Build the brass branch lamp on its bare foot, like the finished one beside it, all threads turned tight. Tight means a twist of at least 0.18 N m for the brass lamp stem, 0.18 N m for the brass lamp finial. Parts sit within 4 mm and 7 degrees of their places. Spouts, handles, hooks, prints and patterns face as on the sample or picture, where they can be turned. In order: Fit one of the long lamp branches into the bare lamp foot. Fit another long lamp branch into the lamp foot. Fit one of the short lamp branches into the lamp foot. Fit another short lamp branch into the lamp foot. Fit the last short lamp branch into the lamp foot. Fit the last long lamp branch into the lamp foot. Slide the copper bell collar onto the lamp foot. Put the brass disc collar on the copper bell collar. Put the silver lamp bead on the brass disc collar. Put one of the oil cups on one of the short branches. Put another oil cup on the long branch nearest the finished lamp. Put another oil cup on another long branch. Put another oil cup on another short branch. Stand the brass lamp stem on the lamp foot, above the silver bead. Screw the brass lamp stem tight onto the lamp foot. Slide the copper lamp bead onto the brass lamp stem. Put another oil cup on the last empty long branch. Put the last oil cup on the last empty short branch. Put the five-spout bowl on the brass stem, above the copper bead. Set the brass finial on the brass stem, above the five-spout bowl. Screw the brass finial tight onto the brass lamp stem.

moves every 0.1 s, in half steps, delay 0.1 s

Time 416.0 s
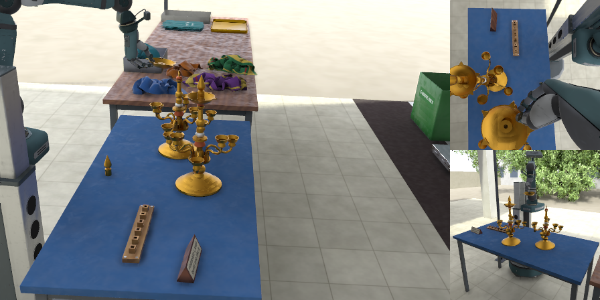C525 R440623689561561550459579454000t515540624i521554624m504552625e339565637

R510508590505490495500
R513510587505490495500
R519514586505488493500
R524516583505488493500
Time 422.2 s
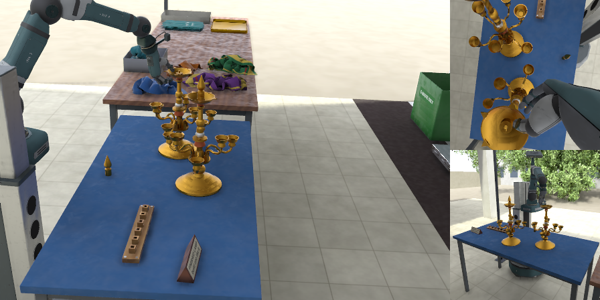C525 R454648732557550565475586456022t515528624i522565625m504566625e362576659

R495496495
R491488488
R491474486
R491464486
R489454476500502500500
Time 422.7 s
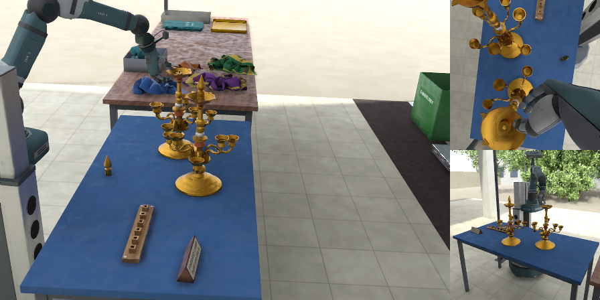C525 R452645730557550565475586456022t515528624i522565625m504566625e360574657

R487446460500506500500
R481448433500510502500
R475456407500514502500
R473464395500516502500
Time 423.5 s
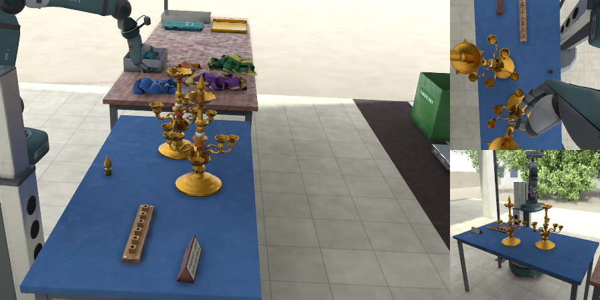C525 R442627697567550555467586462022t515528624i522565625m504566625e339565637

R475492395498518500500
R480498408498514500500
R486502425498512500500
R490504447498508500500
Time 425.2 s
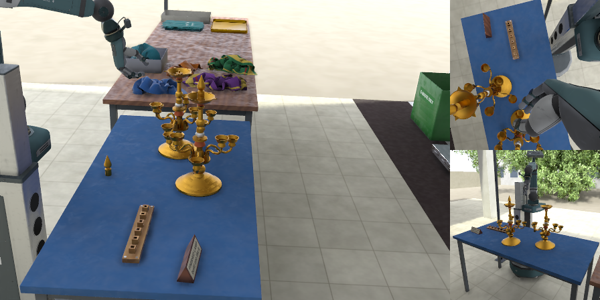C525 R435625675575550543462586466022t515528624i522565625m504566625e322565635

B544501515
B550501516
B556501516
B560501517
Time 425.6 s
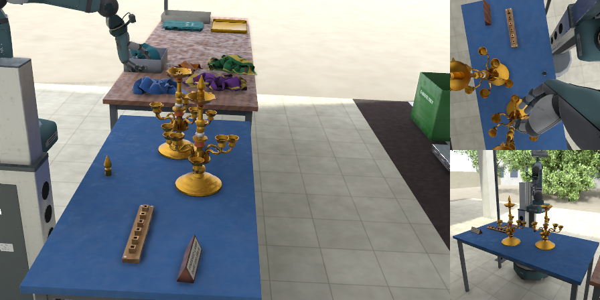C525 R434625698573550546464586464022t515528624i522565625m504566625e323565654

B564501520
R498498500 B567501520
B568501521
B569502522
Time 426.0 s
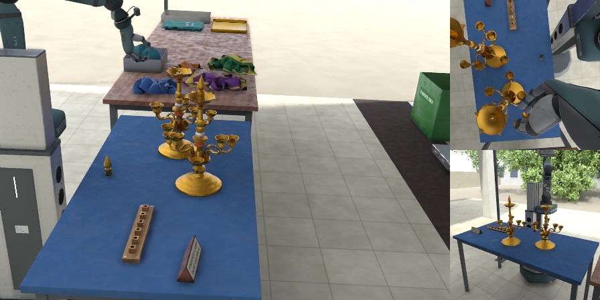C525 R432625732571550550466586462022t515528624i522565625m504566625e323565681

B570502522
B569501520
B567501519
B564501520
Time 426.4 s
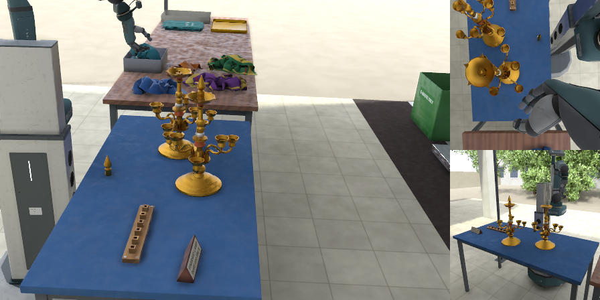C525 R426625770567550555468586460022t515528624i522565625m504566625e321565712

B561501519
R500500500 B557501518
B552501516
B546501514
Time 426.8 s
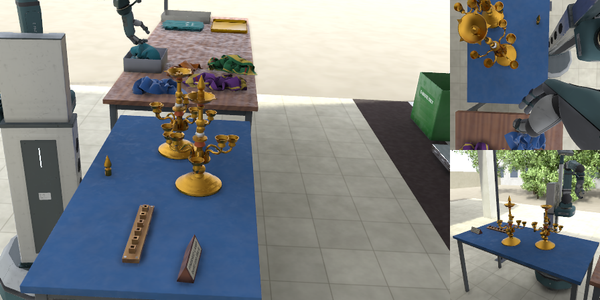C525 R419625803564550559471586458022t515528624i522565625m504566625e318565738

B539501511
B532501509
B525500507
B517500504
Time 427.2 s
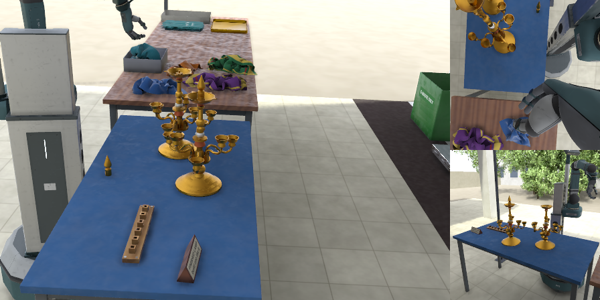C525 R413625824561550561473586457022t515528624i522565625m504566625e315565756

B509500503
B503500500
B500500493
B500500483
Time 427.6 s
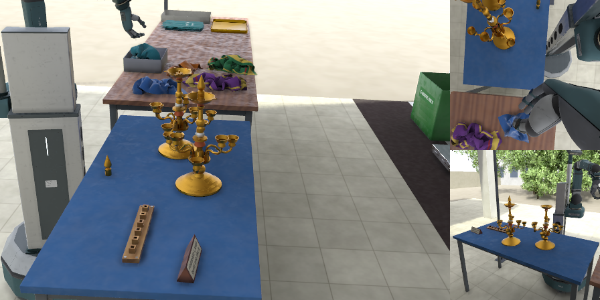C525 R412625829561550562473586457022t515528624i522565625m504566625e314565760

B500500473
R502500500500502500500 B500500463
R502500498 B500500455
B500500447
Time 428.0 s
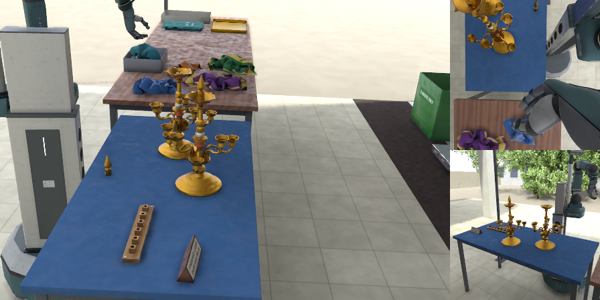C525 R418625822566550556469586459022t515528624i522565625m504566625e315565761

B500500440
B500500434
B500500429
B500500426
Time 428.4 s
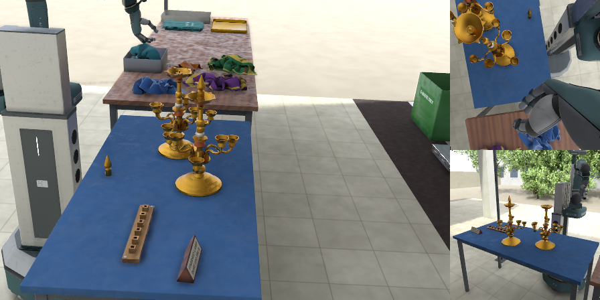C525 R429625804575550544462586466022t515528624i522565625m504566625e317565762

R502500498 B500500423
B500500421
B500500420
B500500421
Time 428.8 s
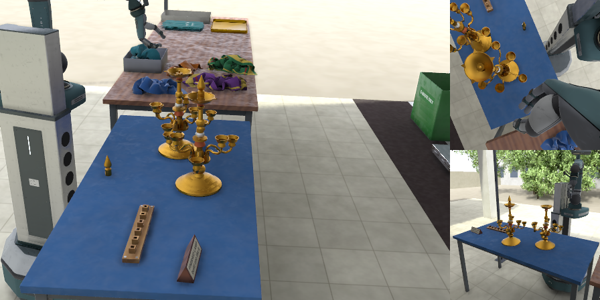C525 R439625777583550525455586476022t515528624i522565625m504566625e320565763

B500500423
R500500500 B500500426
B500500431
B500500437
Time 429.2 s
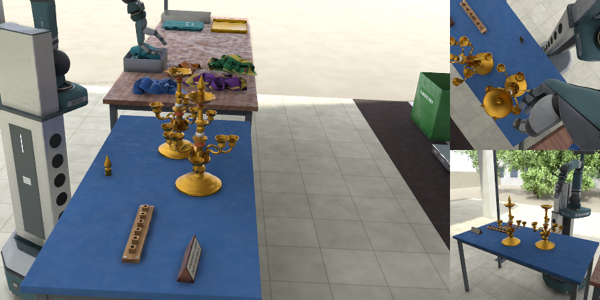C525 R442625749587550504451586487022t515528624i522565625m504566625e323565764

B500500443
R500500500 B500500450
B500500458
B500500467
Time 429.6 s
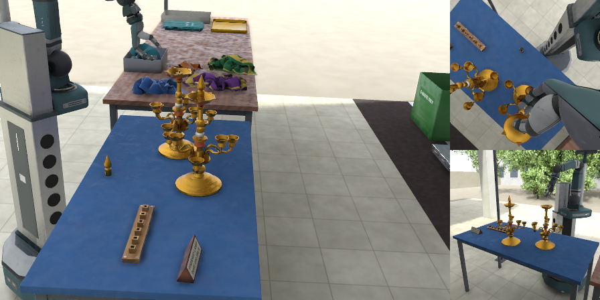C525 R440625727586550489449586496022t515528624i522565625m504566625e326565763

R500500500 B500500476
R500500502 B500500486
hold
hold
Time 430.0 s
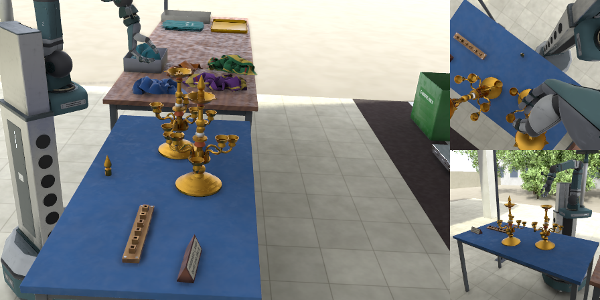C525 R438625718585550482449586500022t515528624i522565625m504566625e327565763

B500500500
R497506495496496501500
R490514490492488502500
R482524483486478503500
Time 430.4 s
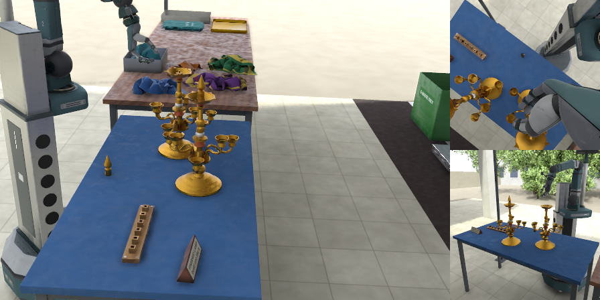C525 R438626718585550483449586499022t515528624i522565625m504566625e327565763

R476538475480468504500t500494500i499506500m500506500
R467552462473456508500t500489500i499511500m500511500
R459562456466446512500
R454570451460438515500
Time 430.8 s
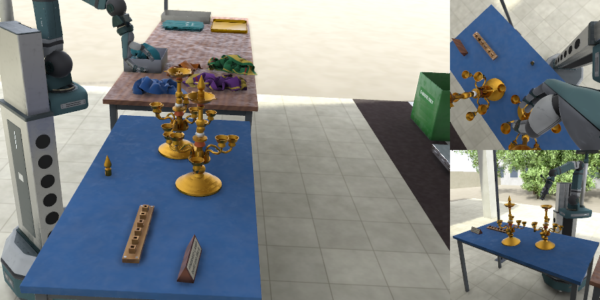C525 R433634713586552496449582473032t515523624i521570625m504571625e325565765

R453578447455432518500
R453580445453428521500
R453582447452428525500
R454582449455430526500
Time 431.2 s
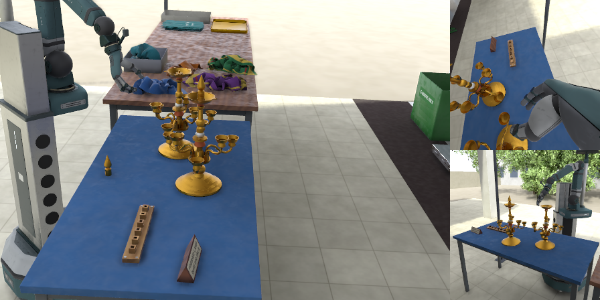C525 R423651704573565519466560427044t515517624i521576625m504577625e327565765

R456582450455432528500
R456586450456432530500
R455590453456434532500
R455594453456434532500
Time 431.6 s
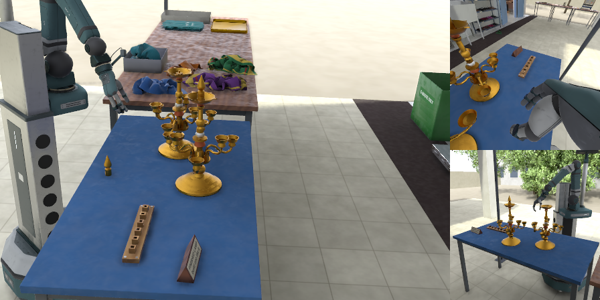C525 R413670694544586526504527404044t515517624i521576625m504577625e336564758

R455596455458438534500
R458592460464446533500
R464584465469454527500
R472574474478468519500
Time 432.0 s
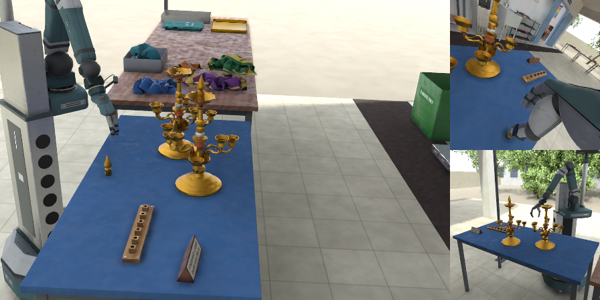C525 R402691685512599511545504411044t515517624i521576625m504577625e348567743

R480564484487480513500
R490548492493490508500
R497532497
R498516500
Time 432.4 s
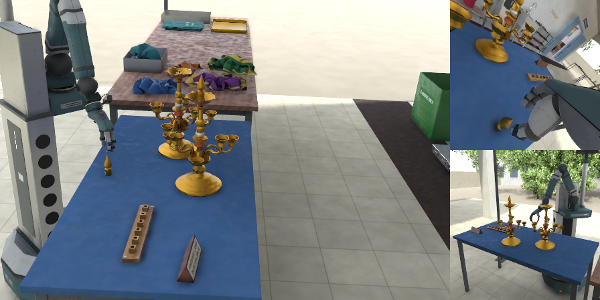C525 R398705680500600500560500420044t515517624i521576625m504577625e356573731

hold
hold
hold
R502510500
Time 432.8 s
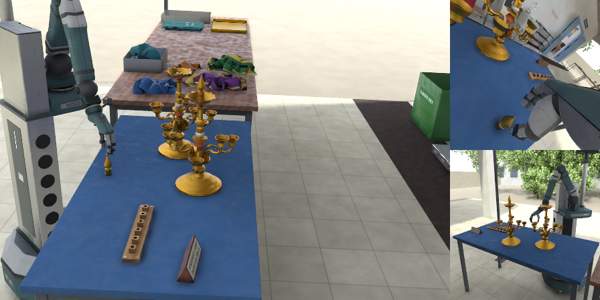C525 R398707680500600500560500420044t515517624i521576625m504577625e357574729

R502522502
R502534502500498500500
R502540500
R500544500
